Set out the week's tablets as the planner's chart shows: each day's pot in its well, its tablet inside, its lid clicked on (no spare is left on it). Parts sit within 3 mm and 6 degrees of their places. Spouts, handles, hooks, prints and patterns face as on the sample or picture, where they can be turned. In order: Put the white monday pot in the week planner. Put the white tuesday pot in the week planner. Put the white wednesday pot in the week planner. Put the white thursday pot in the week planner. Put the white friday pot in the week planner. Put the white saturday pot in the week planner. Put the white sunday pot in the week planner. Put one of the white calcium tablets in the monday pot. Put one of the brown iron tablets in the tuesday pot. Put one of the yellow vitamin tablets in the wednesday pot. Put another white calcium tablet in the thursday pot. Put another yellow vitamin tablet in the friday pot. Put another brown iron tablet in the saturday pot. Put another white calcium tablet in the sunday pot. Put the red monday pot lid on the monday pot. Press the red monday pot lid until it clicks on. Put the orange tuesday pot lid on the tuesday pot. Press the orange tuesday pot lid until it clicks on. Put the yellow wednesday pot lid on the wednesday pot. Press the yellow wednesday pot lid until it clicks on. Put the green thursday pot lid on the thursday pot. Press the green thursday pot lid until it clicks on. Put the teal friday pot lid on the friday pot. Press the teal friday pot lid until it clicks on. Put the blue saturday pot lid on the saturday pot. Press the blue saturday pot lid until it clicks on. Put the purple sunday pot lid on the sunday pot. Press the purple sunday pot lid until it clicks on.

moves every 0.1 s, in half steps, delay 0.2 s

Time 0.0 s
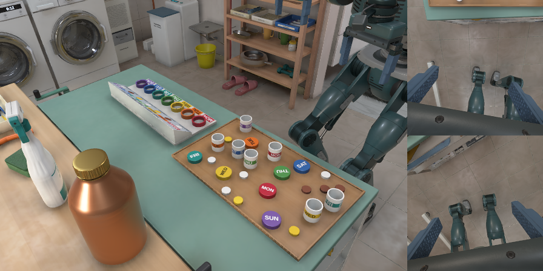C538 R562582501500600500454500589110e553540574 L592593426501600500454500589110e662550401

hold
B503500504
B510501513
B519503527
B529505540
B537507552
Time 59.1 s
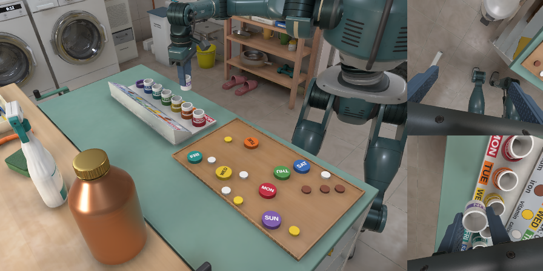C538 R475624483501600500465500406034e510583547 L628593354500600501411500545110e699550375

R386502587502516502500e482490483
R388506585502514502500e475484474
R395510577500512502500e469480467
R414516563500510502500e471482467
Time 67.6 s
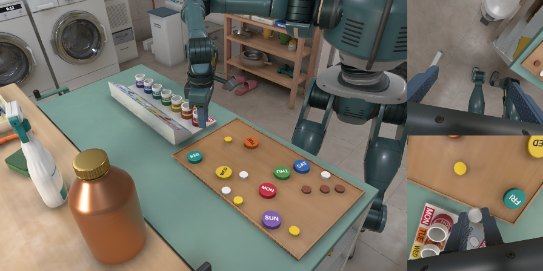C538 R491630434500600499482499402022e490567509 L628593354500600501411500545110e699550375

R490522545502498500500
R496522519
R497514505
R498506502
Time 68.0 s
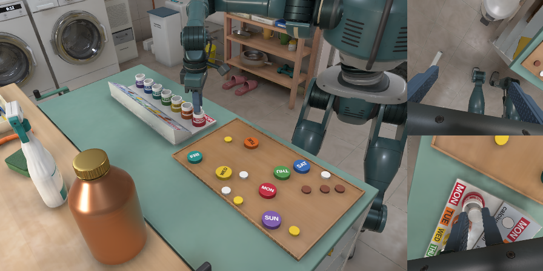C538 R488632452500600500484500401022e496572526 L628593354500600501411500545110e699550375

hold
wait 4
R502500498
hold
hold
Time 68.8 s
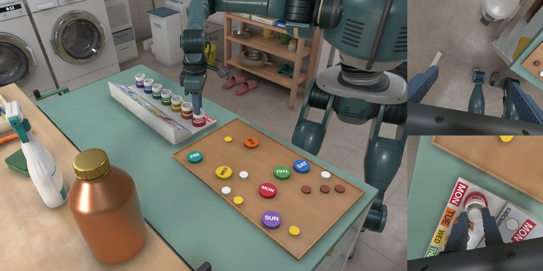C538 R488633452500600500484500401022e496572526 L628593354500600501411500545110e699550375

hold
R500506500
R500512500
hold
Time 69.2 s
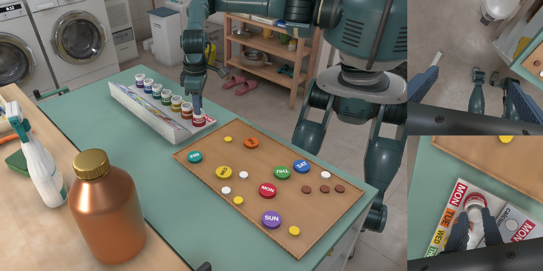C538 R488633452500600500484500401022e496572526 L628593354500600501411500545110e699550375

R500504500500500500510
R500500500500500500504
R500502500
R500506500
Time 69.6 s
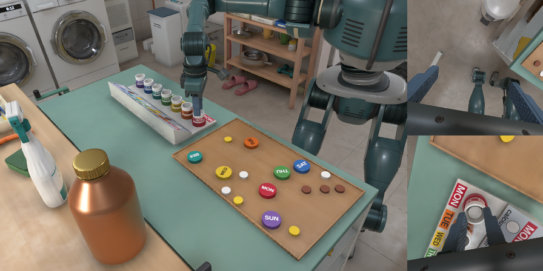C538 R488635452500600500484500401030e496572526 L628593354500600501411500545110e699550375

R500510500
hold
hold
hold
R500502500
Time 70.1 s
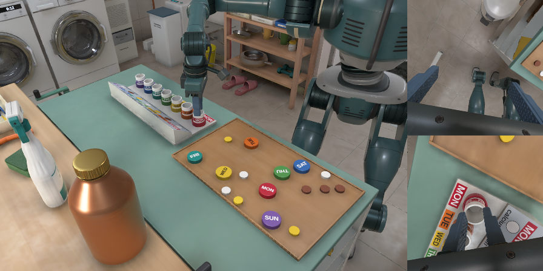C538 R488635452500600500484500401026e496572526 L628593354500600501411500545110e699550375

R500494500
R505486495
R514478487500500500511
R532478463500498500500
R551484439
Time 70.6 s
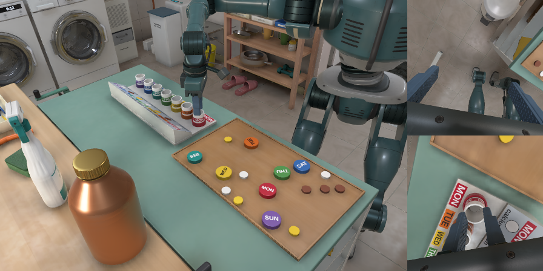C538 R488634452500600500484500401026e496572525 L628593354500600501411500545110e699550375

R576492416498496500500e475468413 Le500498500
R589496403498496500500
R596498396500496500500
R598502394500496498500
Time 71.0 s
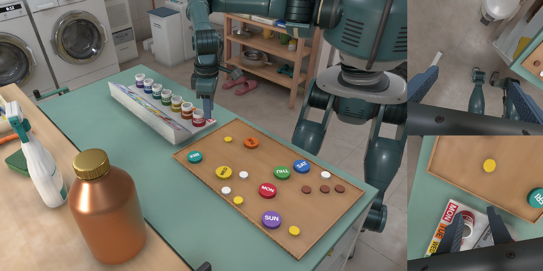C538 R499630440500600500486500401037e492569514 L628593354500600501411500545110e699550375

R598506394e508476362
R598508396498496498500e522482361
R600516395500496498500e536492359
R598524394500496498500e547502365
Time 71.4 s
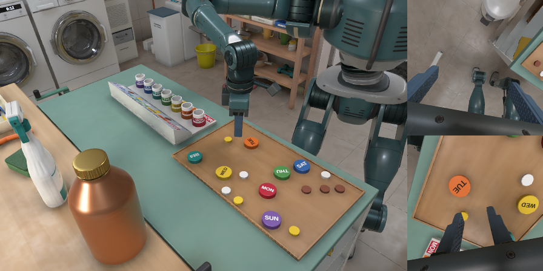C538 R518630418500600500488500401037e490562485 L628593354500600501411500545110e699550375

R598530394498496498500
R594530398498496498500
R583528413
R566528428500498498500
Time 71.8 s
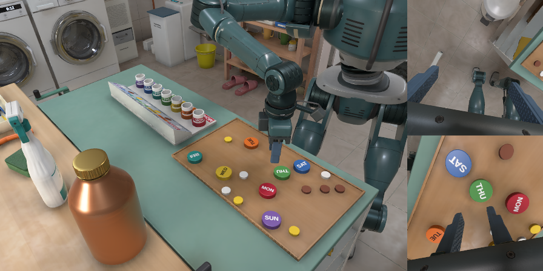C538 R538635396500600501491501400037e500562456 L628593354500600501411500545110e699550375

R540522454
R520514476
R504506491
hold
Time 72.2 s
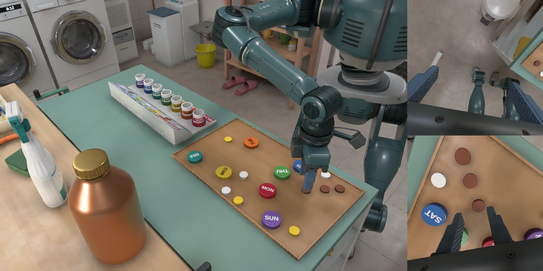C538 R553640380500600501493501400037e513567439 L628593354500600501411500545110e699550375

hold
hold
hold
hold
R500506500
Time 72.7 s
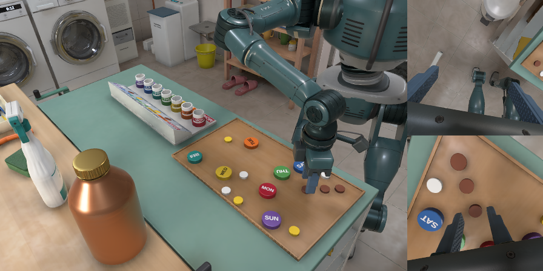C538 R553641379500600500493500400037e513567439 L628593354500600501411500545110e699550375

R500512500
R500518500
R498518500
R498514500
R500506500
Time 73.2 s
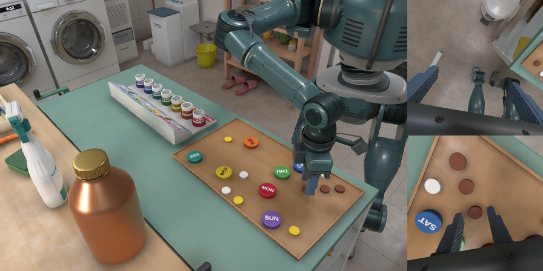C538 R553644379500600500493500400037e513569439 L628593354500600501411500545110e699550375

R500502500
R500502500500500500496
hold
R500500500500500500496
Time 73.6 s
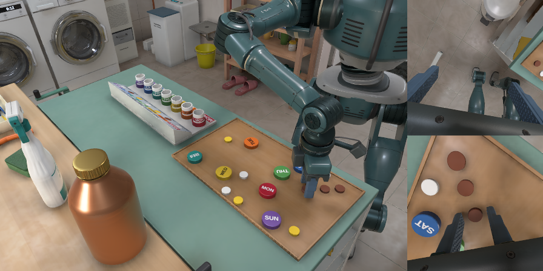C538 R553645379500600500493500400037e513569439 L628593354500600501411500545110e699550375

hold
R500500500500500500496
hold
R500500500500500500496
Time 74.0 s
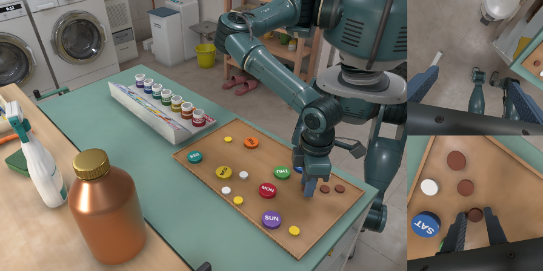C538 R553645379500600500493500400029e513569439 L628593354500600501411500545110e699550375

hold
R500500500500500500497
hold
hold
R500494500500500500496
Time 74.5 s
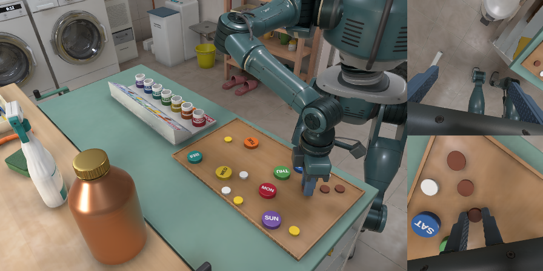C538 R553645379500600500493500400022e513569439 L628593354500600501411500545110e699550375

R498486500500500500509
R493476507
R483468519
R461460542
R437458565500502502509
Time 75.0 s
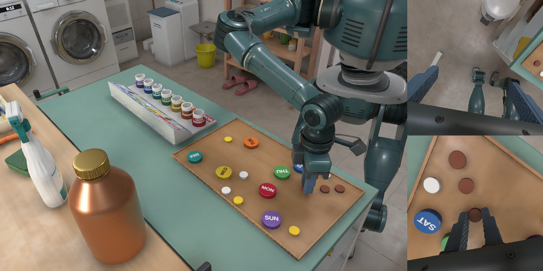C538 R552642380500600500493500400022e512568440 L628593354500600501411500545110e699550375

R419458585e435466596
R409460597500502500500
R404466604500504500500
R402476606502504502500
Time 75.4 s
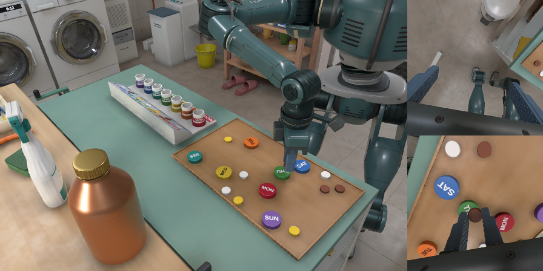C538 R541634393500600500492500400022e502562454 L628593354500600501411500545110e699550375

R402486604502504502500
R402494604
R402500606502502502500
R402502606502504502500
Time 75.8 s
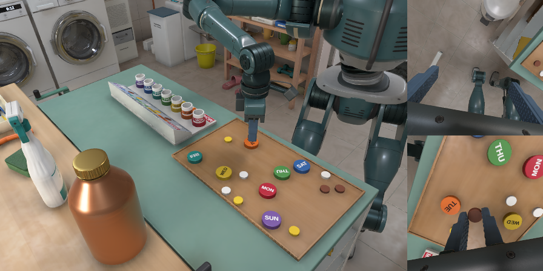C538 R521628415500600499489499401022e491561482 L628593354500600501411500545110e699550375

R402500604
R402500606502504502500
R404500604502504502500
R409502599
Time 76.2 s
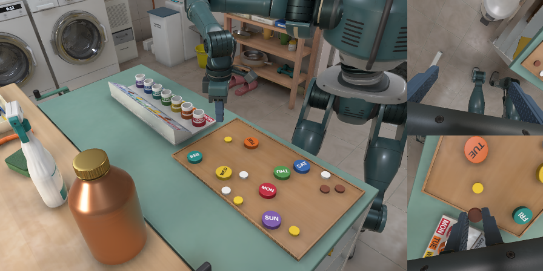C538 R501628437500600499487499401022e491568511 L628593354500600501411500545110e699550375

R423508586502502502500
R441514566
R465520539
R483522518500502500500e508510509
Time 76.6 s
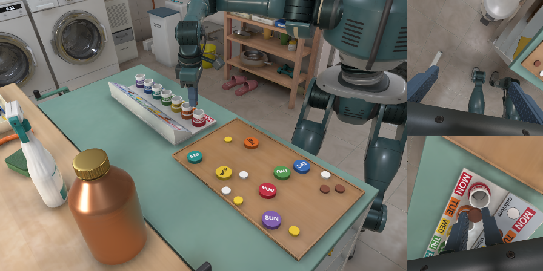C538 R483629457500600500485500401022e498573530 L628593354500600501411500545110e699550375

R495514505
R498504500
hold
hold
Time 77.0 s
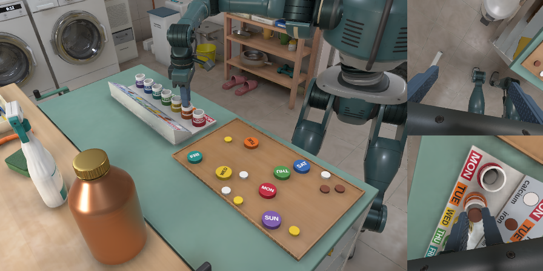C538 R479633463500600500484500401022e500575534 L628593354500600501411500545110e699550375

R502508498
R504514497
hold
R502504500500500500510
R500500500500500500504
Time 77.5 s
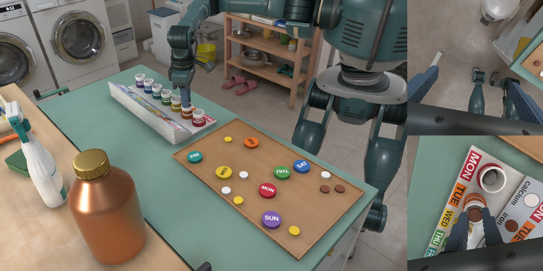C538 R479635462500600500484500401022e500575534 L628593354500600501411500545110e699550375

hold
hold
hold
hold
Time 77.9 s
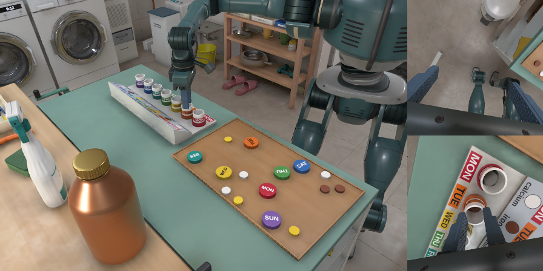C538 R479635462500600500484500401026e500575534 L628593354500600501411500545110e699550375

R502494498
R507490493500500502511
R524484475
R544480455500500500500
R566484432
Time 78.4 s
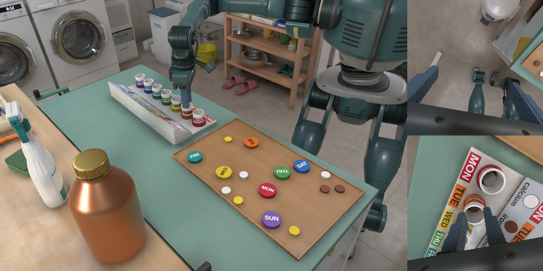C538 R479634462500600500484500401031e500575534 L628593354500600501411500545110e699550375

R583492413
R594510405e467468404
R592526407e471464392
R577536422498500498500
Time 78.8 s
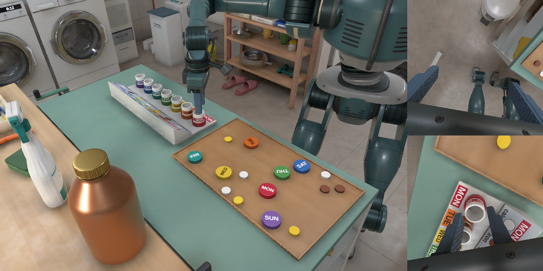C538 R492631449499600500484500401037e494571523 L628593354500600501411500545110e699550375

R558538442
R532534467
R513524485
R503514495
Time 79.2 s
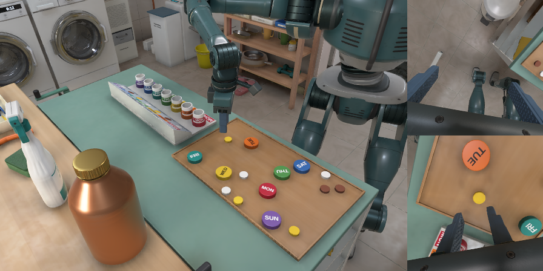C538 R509638431499600500484500401037e490566500 L628593354500600501411500545110e699550375

hold
hold
hold
hold
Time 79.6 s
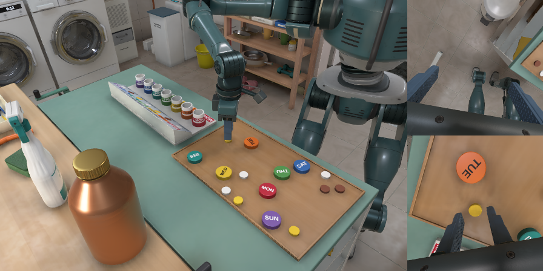C538 R510641430500600500484500401037e489567499 L628593354500600501411500545110e699550375

R498506500
R498514500
R498520500
R500520500
R500516500
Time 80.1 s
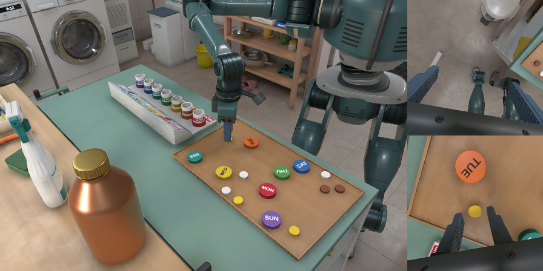C538 R509642430500600500484500401037e489567499 L628593354500600501411500545110e699550375

R500510500
hold
hold
R500500500500498500496
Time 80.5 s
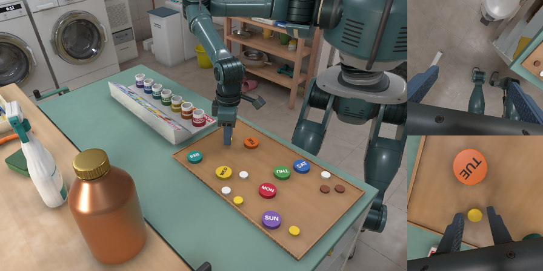C538 R509645430500600500484500401037e489568498 L628593354500600501411500545110e699550375

hold
R500502500500500500496
hold
R500500500500500500496
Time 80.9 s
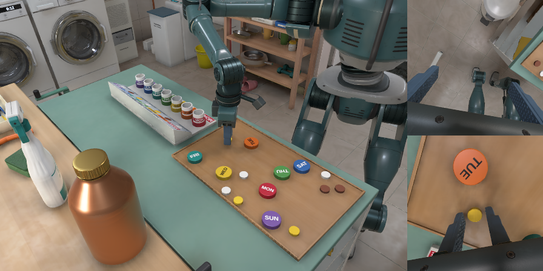C538 R509645430500600500485500401030e489568498 L628593354500600501411500545110e699550375

hold
R500500500500500500496
hold
R500500500500500500497
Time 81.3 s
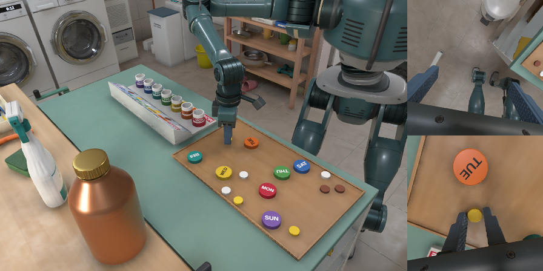C538 R509645430500600500485500401022e489568498 L628593354500600501411500545110e699550375

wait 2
R496482503500500500496
R491460508500500500509
R476438525
R460428544
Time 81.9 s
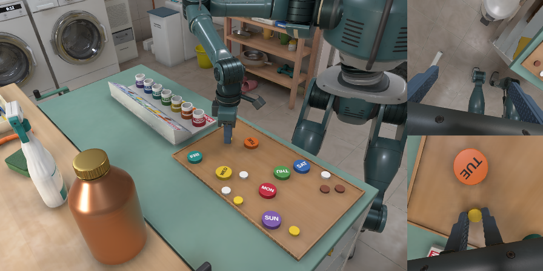C538 R509644431500600500485500401021e489568499 L628593354500600501411500545110e699550375

R434438570
R415458590502502500509
R405480600
R404494602502500502500
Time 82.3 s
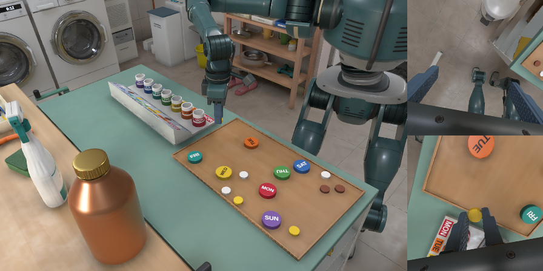C538 R501631439500600499485499401022e491568513 L628593354500600501411500545110e699550375

R406500602
R411502597e536526558
R426510579e529524543
R446516557
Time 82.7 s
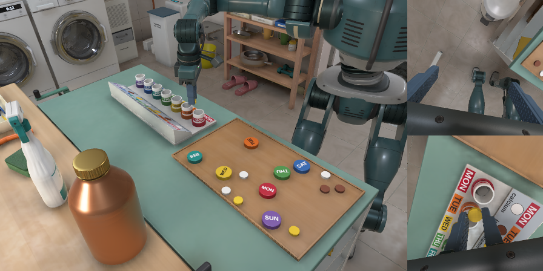C538 R479629463500600499485499401022e501576536 L628593354500600501411500545110e699550375

R468522533
R485522515
R497514505
R500504500
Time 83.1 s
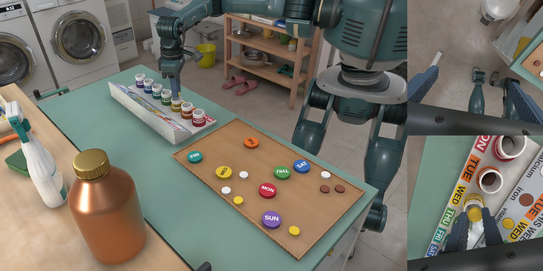C538 R470632473500600499485499401022e504578540 L628593354500600501411500545110e699550375

R500500498
hold
R500502500
R502508500
R502512498
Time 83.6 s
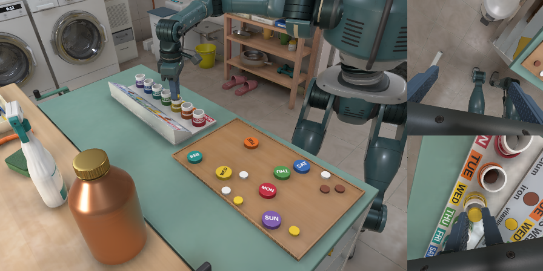C538 R469633474500600500485500401022e504578540 L628593354500600501411500545110e699550375

hold
R500504500502500500510
R500502500502500500504
R500500500500500500500
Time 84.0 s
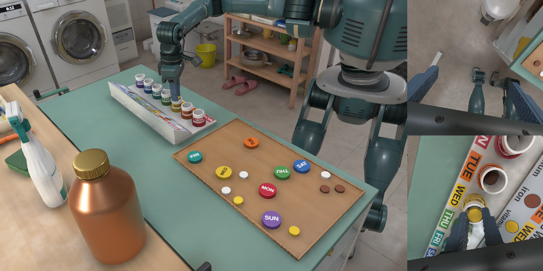C538 R470635473500600500485500401022e504578540 L628593354500600501411500545110e699550375

hold
hold
hold
hold
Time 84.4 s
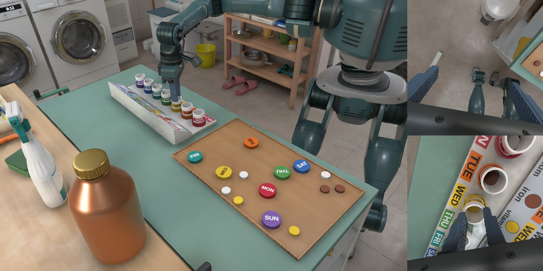C538 R470635473500600500485500401026e504578540 L628593354500600501411500545110e699550375

hold
R503496514
R503494526
R503496528
R502502522
R500514512
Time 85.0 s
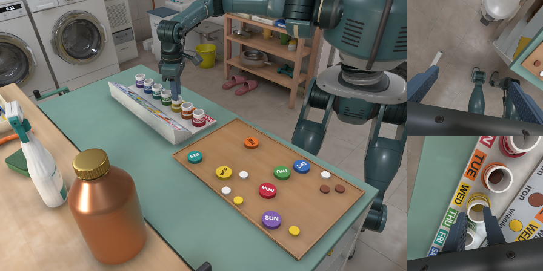C538 R470634476500600500485500401026e505578542 L628593354500600501411500545110e699550375

R499524504
R500530502
R500532500e500506498
R500528500
